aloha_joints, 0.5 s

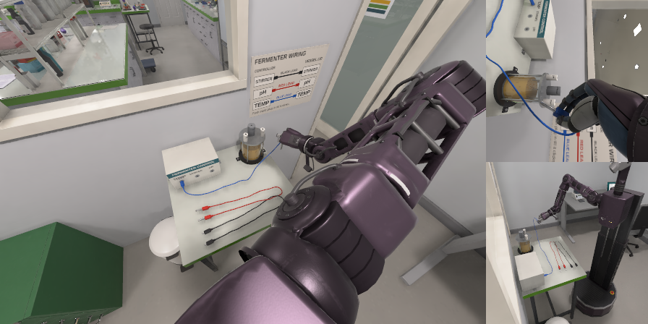R joints 30 110 -95 109 -76 -46 121, 313 -550 235, 52 -60 -61, 85 46 27, 9, tips 13 26 104, 20 47 105, 5 49 105, -9 35 47, -18 35 43. Torso joints 768. Base. Head -48 51. Camera 100 -60 704, 43 -47 -77, -74 -67 0
[0.528, 1.913, -1.652, 1.896, -1.324, -0.794, 2.120, 0.12, 0.013, 0.026, 0.104, 0.020, 0.047, 0.105, 0.005, 0.049, 0.105, -0.009, 0.035, 0.047, -0.018, 0.035, 0.043, 0.768, 0.000, 0.000, 0.000, -0.835, 0.884]

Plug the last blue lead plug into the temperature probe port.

[0.546, 1.829, -1.398, 1.607, -1.678, -0.662, 2.122, 0.00, 0.014, 0.041, 0.099, 0.018, 0.039, 0.103, 0.004, 0.043, 0.102, -0.009, 0.035, 0.047, -0.018, 0.035, 0.043, 0.768, 0.000, 0.000, 0.000, -0.833, 0.883]
